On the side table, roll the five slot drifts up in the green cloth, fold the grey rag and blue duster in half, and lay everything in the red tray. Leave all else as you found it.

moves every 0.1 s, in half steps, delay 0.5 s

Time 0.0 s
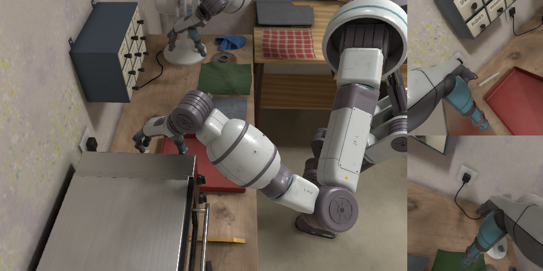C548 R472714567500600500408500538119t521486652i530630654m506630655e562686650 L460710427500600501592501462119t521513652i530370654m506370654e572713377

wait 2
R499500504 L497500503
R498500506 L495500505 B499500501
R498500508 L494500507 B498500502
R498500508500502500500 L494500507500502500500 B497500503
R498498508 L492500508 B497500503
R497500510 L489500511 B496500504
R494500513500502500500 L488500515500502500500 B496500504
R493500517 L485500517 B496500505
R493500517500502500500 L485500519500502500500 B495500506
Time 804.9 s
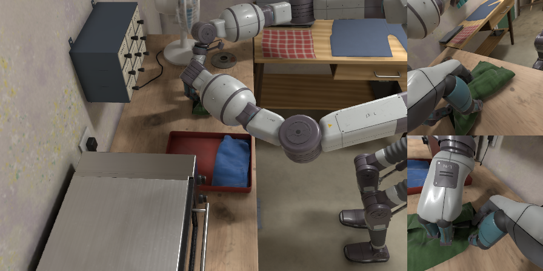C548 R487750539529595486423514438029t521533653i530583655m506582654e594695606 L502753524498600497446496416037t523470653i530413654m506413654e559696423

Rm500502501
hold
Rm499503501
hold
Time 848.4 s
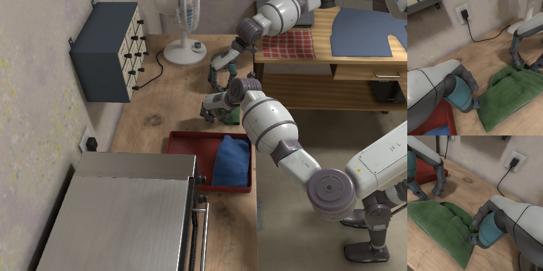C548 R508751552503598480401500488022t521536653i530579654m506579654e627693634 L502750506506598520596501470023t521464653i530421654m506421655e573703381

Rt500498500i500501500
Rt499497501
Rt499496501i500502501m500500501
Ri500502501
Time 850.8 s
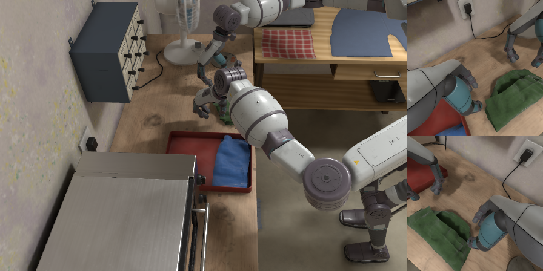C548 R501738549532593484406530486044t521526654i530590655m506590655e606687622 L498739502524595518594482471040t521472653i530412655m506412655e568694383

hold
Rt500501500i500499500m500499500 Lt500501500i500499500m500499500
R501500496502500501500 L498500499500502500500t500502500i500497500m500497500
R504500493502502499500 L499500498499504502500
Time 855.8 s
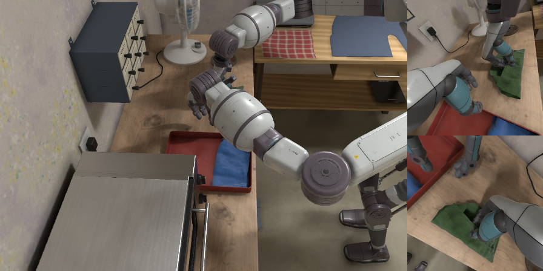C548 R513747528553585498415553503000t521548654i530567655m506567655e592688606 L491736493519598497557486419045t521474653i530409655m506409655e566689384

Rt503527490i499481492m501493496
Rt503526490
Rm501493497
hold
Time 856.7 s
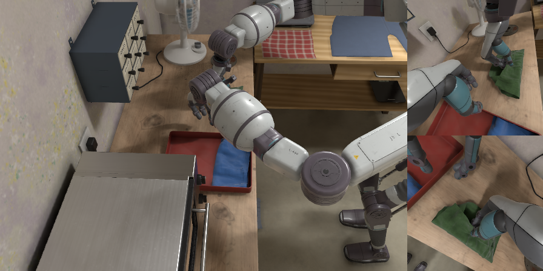C548 R513747528553585498415553503000t521551654i532564655m506563654e591688606 L491736493519598497557486419045t521474653i530409655m506409655e566689384

R509482505499500520500
R510484501500500523500
R511484499501500525500
R513484497501500527500e527492532
R517484498500500529500
R519484499500500531500
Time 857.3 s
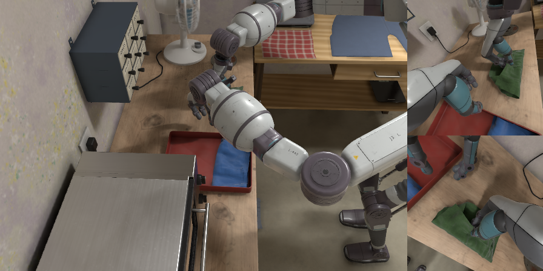C548 R513746528548588498412548503000t521551654i532564655m506563654e594687610 L491737493519598497557486419045t521474653i530409655m506409655e566689384

R521486499500500531500 L496498505499504502500
R521486499502500532500 L492500512501510504500
R521488499502500530500 L487500519503518505500
R521492499501500527500 L483502524503524505500
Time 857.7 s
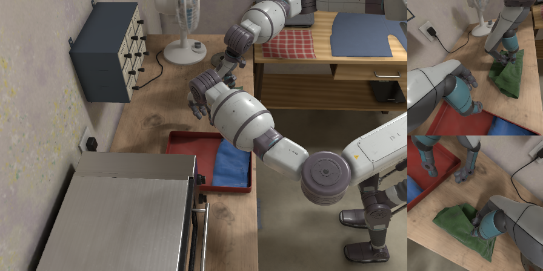C548 R515743528530595498405530504000t521551654i532564655m506563654e600686617 L491737493519598497557486419045t521474653i530409655m506409655e566690384

R521494498499500527500 L479500532502530507500e483494541
R523494498499500527500 L479502540502534509500e481494549
R525494499501500525500 L480502542504534509500e484498550
R525496499501500525500 L487506546504532509500
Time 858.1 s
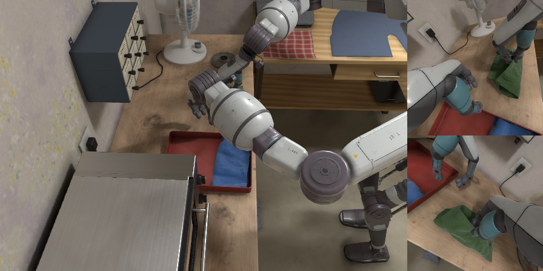C548 R518739528507600500400507504000t521551654i532563655m506563654e608688623 L490736495517598497553488416045t521474653i530409655m506409655e565690387

R524496496501500525500 L492506545504528507500
R526500497501500525500e529512516 L498510547505524505500
R525502499501500525500 L500510546505522505500
R525502499499500525500 L504510547503522505500
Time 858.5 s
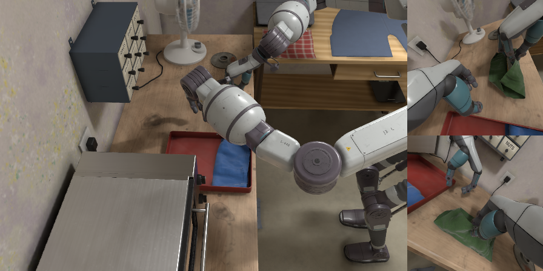C548 R522738528487599500401487504000t520551654i532563655m506563654e615691628 L486737502511599495533492406045t521474653i530409655m506409655e561689396

R525504499500500523500 L506512545503520505500
R523504498501500521500 L504510545503520505500
R519506497502500517500 L504508540503518505500
R518506496500500515500 L501506534503514503500
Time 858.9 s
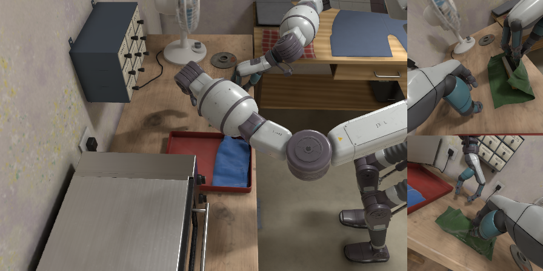C548 R526737527469595501405469504000t520551654i532563655m506562654e621693630 L484738512506600497514496401045t521474653i530409655m506409655e559691407

R515506498501500513500 L502506523503510503500
R513506499501500511500 L502504517501508502500
R506502500500500506500 L500502508
L499500502500502500500
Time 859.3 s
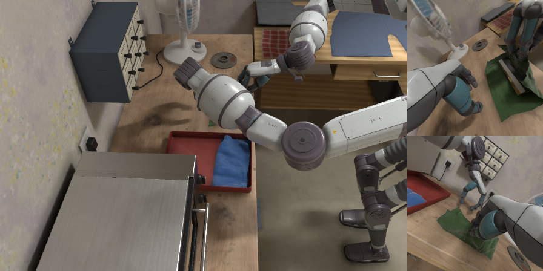C548 R531737527454589502411454504000t520551654i532563655m506562654e627698632 L485740521502600498499498400045t521474653i530409655m506409655e558692416

hold
hold
hold
hold
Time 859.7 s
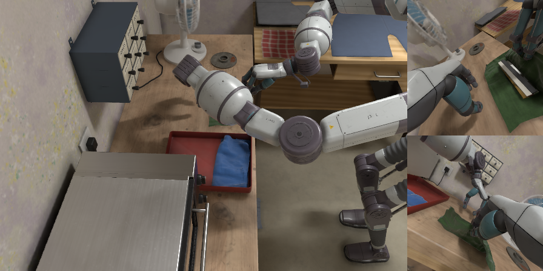C548 R533738526447585502416447504000t520551654i532563655m506562654e629701632 L486741526500600500492500400045t521474653i530409655m506409655e558692420

hold
hold
hold
hold
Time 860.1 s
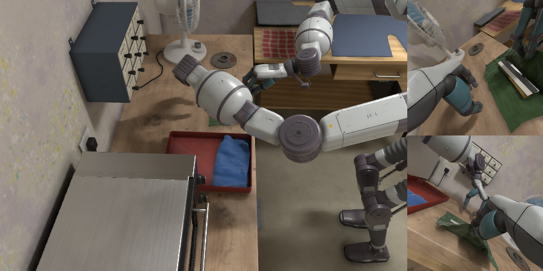C548 R533738526446584502416446504000t520551654i532563655m506562654e629701632 L486741526500600500491500400045t521474653i530409655m506409655e558692420

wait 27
R502500501499500502500 L504502501t500503500i500498500m500498500
R504502501501498504500 L508502502t500507500i500494500m500494500e500498492
R506506500500498506500 L514504504t501510500i500491500m500491500e501500488
R509506498500500508500 L515504504500498500500t501511500i500489500m500489500
R511508499500500508500 L521506506t500511500i500489500m500489500
R513510499501500511500e510508501 L524506504500498500500t500511500i500489500m500489500
R515512500501500513500 L528508505t500511500i500489500m500489500
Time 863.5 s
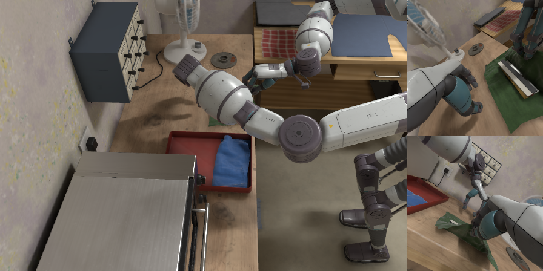C548 R533738526445584502416445503000t520551654i532563655m506562654e630701632 L486742526500600500491500400050t521477653i530407655m506407655e558692420

R515512498501500513500 L527508507500498500500t500509500i500491500m500491500
R513512497500500508500 L525508507t500506500i500495500
R511510499500498506500 L526508505
R511510499500498506500 L524512502501498498500
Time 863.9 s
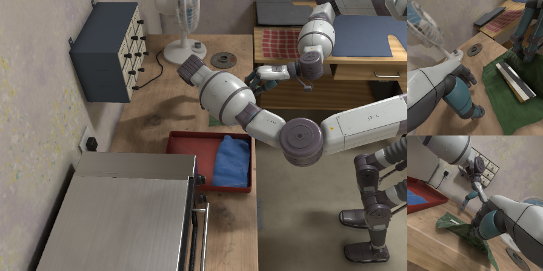C548 R535740526440580502420440503000t520551654i532563655m506562654e632703632 L491743527500600500492500400078t521490653i530393655m506393655e559694417

R513512499500500506500 L525514501
R511510499500500506500 L525512501
R511510499500500506500 L525514499
R511512499500500506500 L523514498
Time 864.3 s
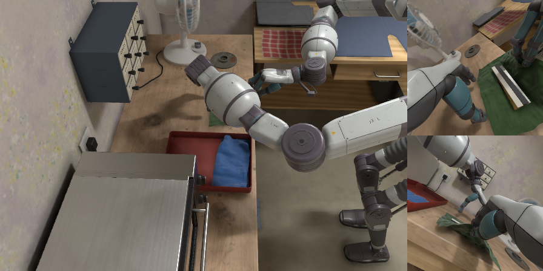C548 R538742526435576502424435503000t520551654i532563655m506562654e635706632 L496744528500600500493500400095t521500653i530384655m506384655e560696414

R511512499 L524514496
R509512498499500504500 L523514498e505504483
R508512500499500504500 L523514498
R508512500 L521512498
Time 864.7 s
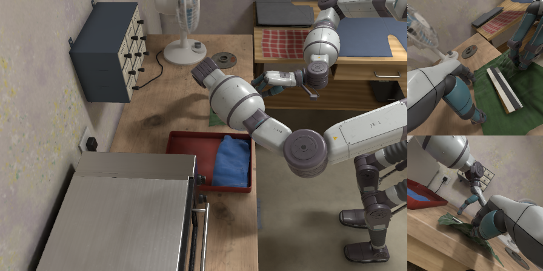C548 R540744526431572502428431502000t520551654i532563655m506562654e637708632 L501747529500600500494500400096t521500653i530384655m506384655e562699411

R506508500501500502500 L517510498
R504508499 L513508499
R502506501499500502500 L508504500
R502502501 L506502500
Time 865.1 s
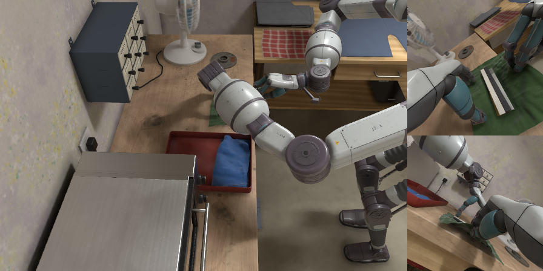C548 R542746526429570502430429502000t520551654i532563655m506562654e639710632 L506750528500600500494500400096t521500653i530384655m506384655e563700407

hold
L500500500
hold
hold
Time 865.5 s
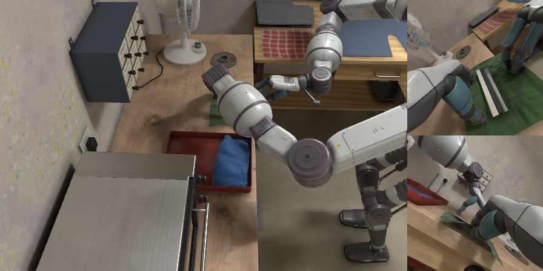C548 R543748526428569502431428502000t520551654i532563655m506562654e640711632 L509752528500600500494500400096t521500653i530384655m506384655e564702406

hold
L503500503t500496500i500503500m500503500
L505500505499502502500t500498500i500501500m500501500
L505500504t500490501i500506501m500503500
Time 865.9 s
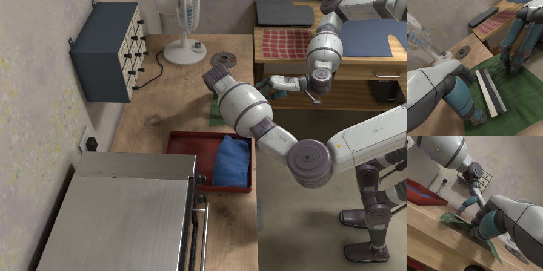C548 R543748526428569502431428502000t520551654i532563655m506562654e640711632 L509752528500600500494500400096t521500653i530384655m506384655e564702405

L506500502t500498500i500502500
L506500500t500496500i500502500
R500500500 L508500500t500489500i500507500m500504500
Re494494500 L509500498t500502500i500500499m500502500
L509500498
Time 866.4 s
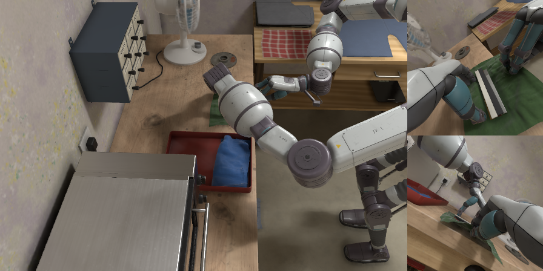C548 R543748526428569502431428502000t520551654i532563655m506562654e640711632 L510752528499600500493500400090t521496653i530387655m506386655e564702406

L509500498i500496500m500499500
L511500499i500498500
L513500499
L513500499t501501499
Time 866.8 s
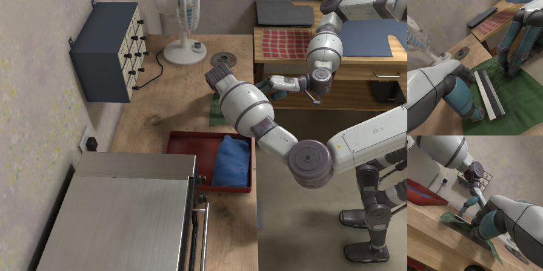C548 R543748526428569502431428502000t520551654i532563655m506562654e640711632 L512752528499600500493500400077t521488654i530393655m506389655e564702405

L513500499
L513500499i501499500
L511500499t501501500
L511500499
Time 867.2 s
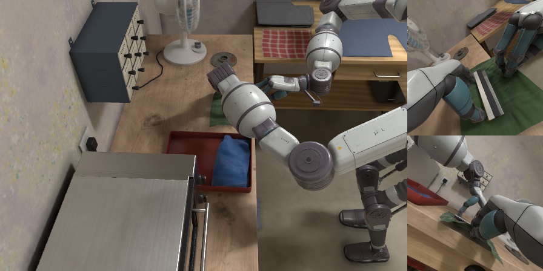C548 R543748526428569502431428502000t520551654i532563655m506562654e639710632 L514752528499600500493500400086t521495654i529389654m506389655e565703404

L511500499
L508502500
hold
L502500501t501500501i500500501
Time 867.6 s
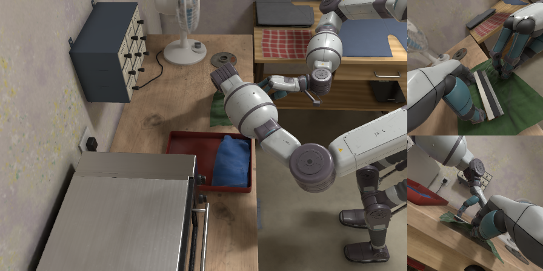C548 R543748526428569502431428502000t520551654i532563655m506562654e639710632 L516752528499600500493500400087t521496653i530388654m506389655e565703402

Lt501499501
hold
Li500499500m500501500
Lt500491500i500504500m500503500
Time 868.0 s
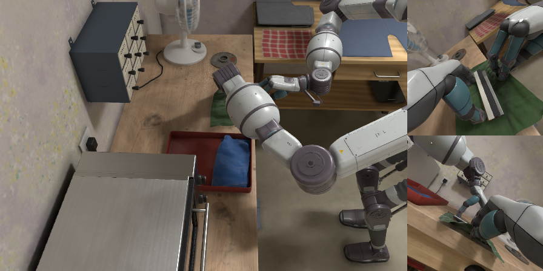C548 R543748526428569502431428502000t520551654i532563655m506562654e639710632 L518752528499600500493500400088t521496653i530388654m506389655e566704401

Lt501482500i499510500m500506499
Lt501477499i499514500m500508499
Lt501479498i500514499m500510499
L496494499t501482497i500515498m500512499
L492486498t501484496i500515497m500514499
L486478496t500486497i500514498m500513499
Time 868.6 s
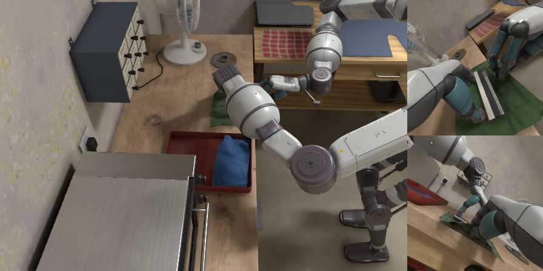C548 R543748526428569502431428502000t520551654i532563655m506562654e639710632 L518752528499600500493500400081t522491654i530390655m506391655e565704401

L487478494t500489497i500510498m500511499
L492486498t498513504i501495502m500497502
L498496499t498512504i501495502m500497502
Li500498502m500501501
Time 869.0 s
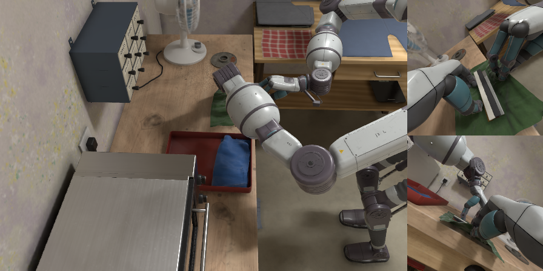C548 R543748526428569502431428502000t520551654i532563655m506562654e639710632 L517751527499600500493500400039t523465651i529409654m506404653e565703402

hold
Lm500505500
Lt501493499i500503499m500501500
L501498498t500501500i500501500m500502500
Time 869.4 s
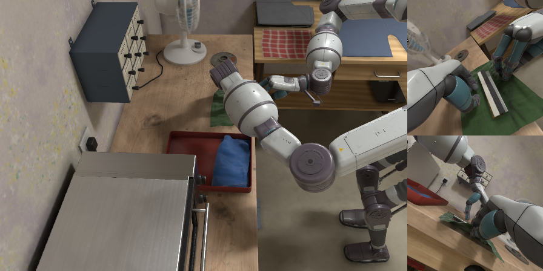C548 R543748526428569502431428502000t520551654i532563655m506562654e639710632 L516748527499600500493500400028t522462651i530416653m506412654e565702402

L500494494501496498500t500502500
L497490487501490498500i500499501
L498484479501486496500
L498478470499482496500
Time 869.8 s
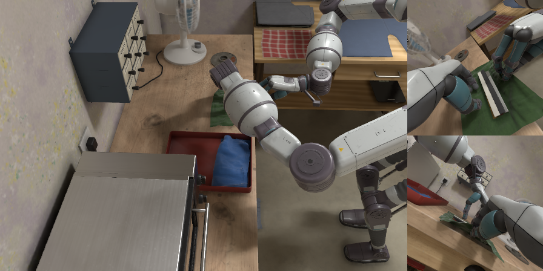C548 R543748526428569502431428502000t520551654i532563655m506562654e639710632 L516748527499600500493500400031t521467653i530416654m506416654e565702402

L496474462500476494500
L497472458502474494500
L500474454502472492500
L504478455502470492500
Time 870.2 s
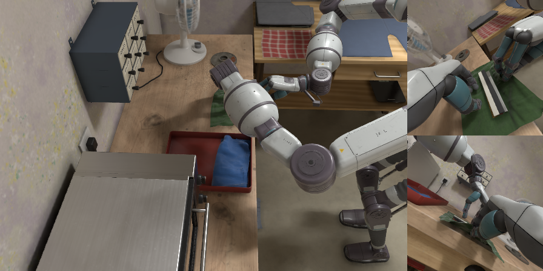C548 R543748526428569502431428502000t520551654i532563655m506562654e639710632 L515746526500600500497500400030t521467653i530417655m506417654e565701400

L509488461504468495500
R500498500501500498500 L511494466505468495500
R498494501500500492500 L515498467507466496500e529504446
R494488500500500484500 L516502465507466496500
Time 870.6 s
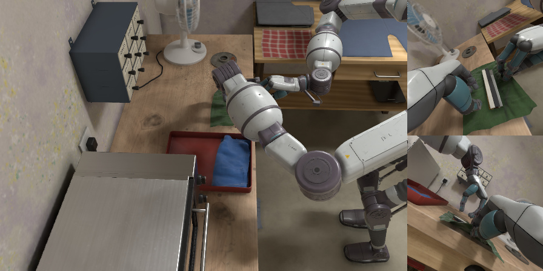C548 R543748526428569502431428502000t520551654i532563655m506562654e639710632 L515741517505600501515501401031t521468653i530417655m506417654e567699389

R487484501499498479500 L518504465507468498500
R484484500499498479500 L518502465507468496500
R479484502500496477500 L519502468507468496500
R476484504498496477500 L517504467507466496500
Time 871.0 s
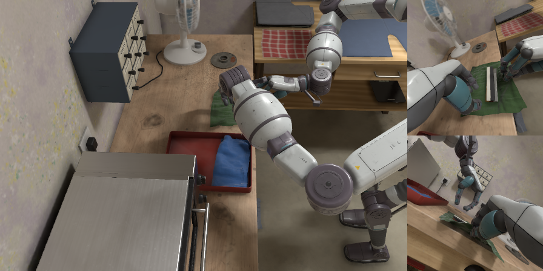C548 R543748526429570502430429502000t520551654i532563655m506562654e639709632 L517738509508599506538503407031t521468653i530417655m506417654e573700378

R474486505496496476500 L517504467507466498500
R474490503496496476500e474462505 L517502467507468498500
R474490503499496475500 L516502471507474498500
R474492503499494475500 L512504478505478497500
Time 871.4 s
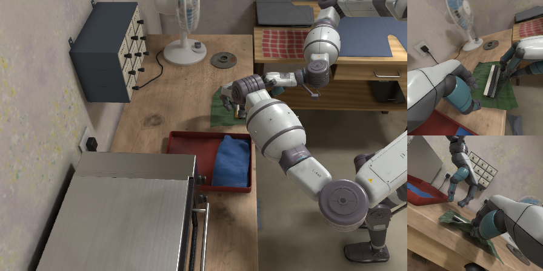C548 R540746526440580501420440502000t520551654i532563655m506562654e635704633 L520738502509599514559506420031t521468653i530417655m506417654e580702368

R474494503496496476500 L509502484503484497500
R474500503496496476500 L507502489502490499500
R476502504497496474500
R476500504497496474500 L501500498500498500500
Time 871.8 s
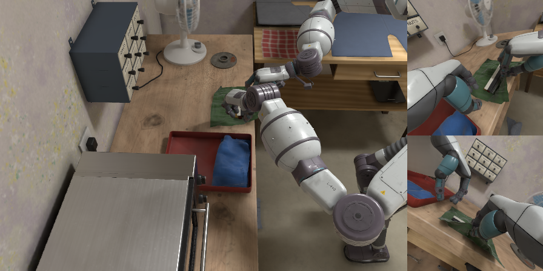C548 R536743526454589498411454500000t520551654i532563655m506562654e630697634 L524739495507597522577509437031t521468653i530417655m506417654e587706360

R474500503497496472500
R475502501497496472500
R477506502498496470500e466472487
R482508504500496471500
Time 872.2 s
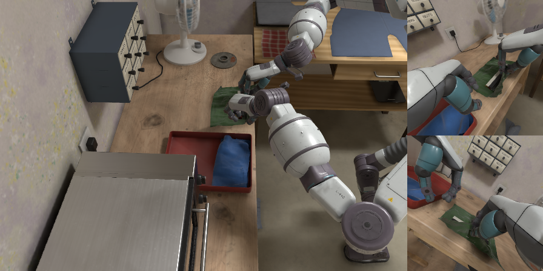C548 R531743527471596494404471497000t520551654i532563655m506563654e625692634 L525739492506597525583509445031t521468653i530417655m506417654e590707358

R485504500499496475500
R490506499498496479500
R491504502500498485500
R496502501500500492500
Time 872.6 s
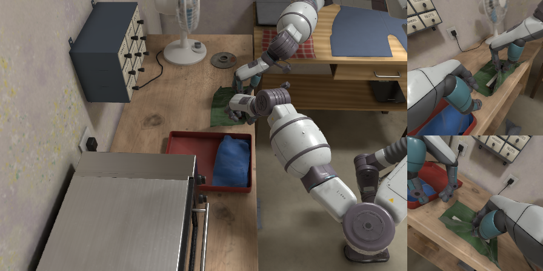C548 R527744527491599492401490495000t520551654i532563655m506563654e619687632 L525739492506597525583509446031t521468653i530417655m506417654e590707358

hold
R500500500
hold
hold
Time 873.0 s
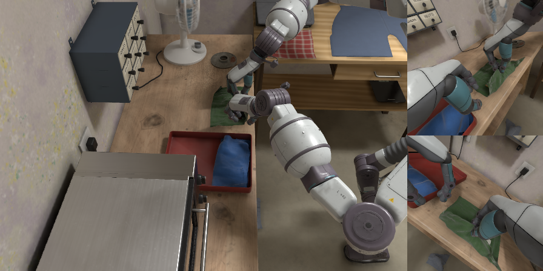C548 R525745527509599490401508491000t520551654i532563655m506563655e614684629 L525739492506597525583509446031t521468653i530417655m506417654e590707358

hold
hold
R493500502499500502500t503524491i497484494 L501500502500498500500t500502500i500498499m500497500
R487500503499500504500t503513495i497493497m500500498 L500502506501496502500t500504501i500496500m500496501
Rt501496498i498507499m500511499 Lt500503500m500496500
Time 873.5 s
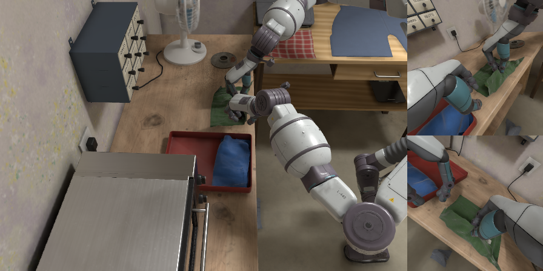C548 R525745527511599490401510492000t520551654i532563655m506563655e614684629 L525739492506597525583509446031t521468653i530417655m506417654e590707358

Rt501486499i499516500m500517500 Lt500502500m500498500
Rt503483500i499520501m500516501 L500498500
Ri499512500m500508501 L502500501
R501500504499500504500t500495500i500503499 L503502505499496502500
R502502509496500507500 L503506511501492502500
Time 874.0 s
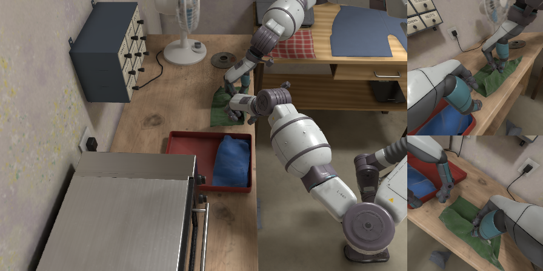C548 R523745527510599490401509492000t519551653i530565655m506566654e614684629 L525739493505597526584510447037t521471653i530413655m506413655e590708359

R505502514493498511500i500499500 L502508517503488505500
R510502517492496512500 L502510521501486504500
R514500526494494515500 L504510524499486504500
R516500533494496513500 L503510526497486503500e488516530
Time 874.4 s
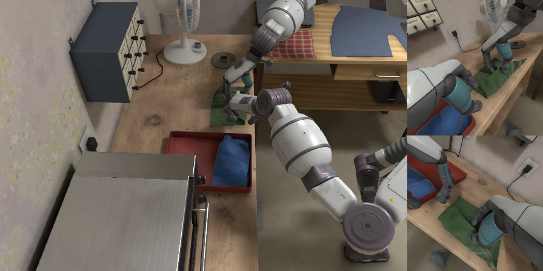C548 R523745528509599490401508492025t522535653i530581655m506581655e614685629 L525739493504597526585510448038t521471653i530413655m506413654e590708359

R516500540493498511500 L501508527497486503500e485516531
R515500545493498511500 L499508525498486501500
R514502547494498507500e552482531 L500510523498488501500
R514502547495500505500 L495510519496488501500
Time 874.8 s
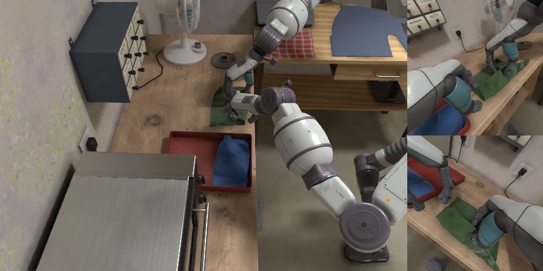C548 R524745531500599486401498489025t521535653i530580655m506580655e622685634 L526741497499596527589513456038t521471653i530413655m506413654e590713363

R508502546495500503500 L491510516496490499500
R504504540494500500500 L485510508497492497500
R494502531496500499500 L480508505499494496500
R488502520 L477506502499498496500
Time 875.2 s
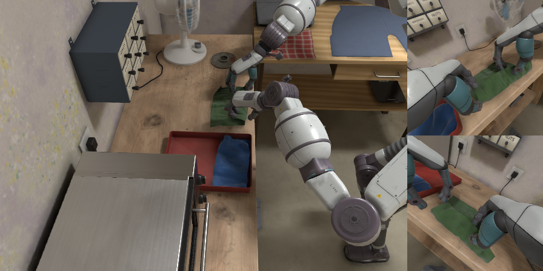C548 R527746540493598481401491488025t521535653i530580655m506580655e634683641 L526743502495597525593514465038t521471653i530413655m506413654e588717369

R480502511 L473506501
R476502506 L473504501
R474506503 L472508503
R477510502 L475512501
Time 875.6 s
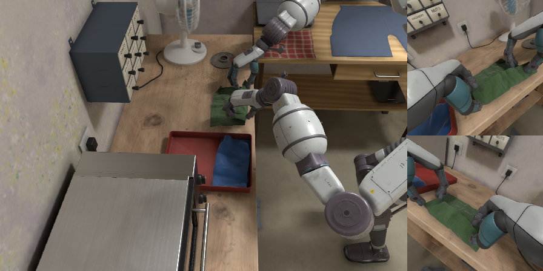C548 R528746549492597478401489488025t521535653i530580655m506580655e641680644 L523745505496597523595511471038t521471653i530413655m506413654e586719375

R481514501 L479518501
R485516500 L484518500
R489518501 L487518501e499500502
R494516500 L494516500
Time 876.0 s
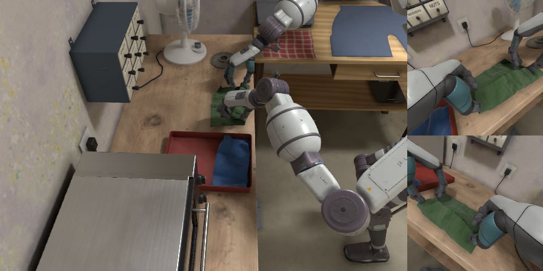C548 R523747550492597478401490488025t521535653i530580655m506580655e638681643 L517746505497597523595510470038t521471653i530413655m506413654e584718377

R498510501 L498510499
R500506500 L500508500
hold
hold
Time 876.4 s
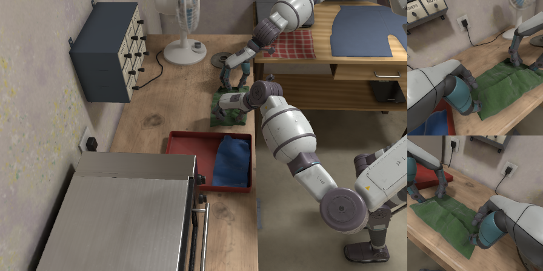C548 R520750550492597478401490488025t521535653i530580655m506580655e636683642 L514750506497597523595510471038t521471653i530413655m506413654e584719378

hold
R500496500t500496500i500504500m500504500 L500496500t500503500i500497500m500497500
R500492500t500493500i500508500m500508500 L499492498t500506500i500494500m500494500
R499486502t500490500i500510500m500510500 L499488498
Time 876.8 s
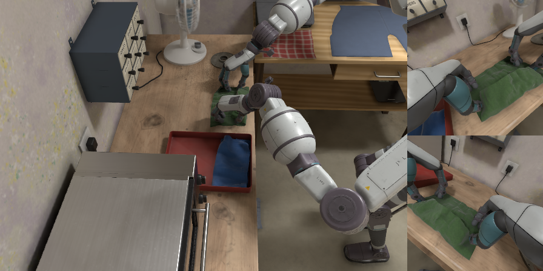C548 R520751551492597478401489488025t521535653i530580655m506580655e636683641 L513752506497597523595510471038t521471653i530413655m506413654e584719378

R499482502t500491500i500509500m500509500e499486504 L497484497
R494478500 L494482498
R488478499502498499500 L490480497498500499500
R480488499505498497500 L484486500494502498500
R473494499507498498500 L477494502492502498500
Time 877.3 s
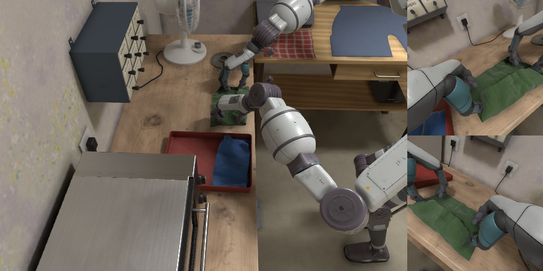C548 R520750551492597478401489488038t521529653i530587655m506588655e636683642 L513750505497597523595510471048t521476653i530408655m506408654e584719378

R469500498507498496500 L474500505492502498500
R469500498507498496500 L474500505494502498500e479482517
R470500496507498498500 L474498505494502498500
R471498498507498498500 L474496503492504498500
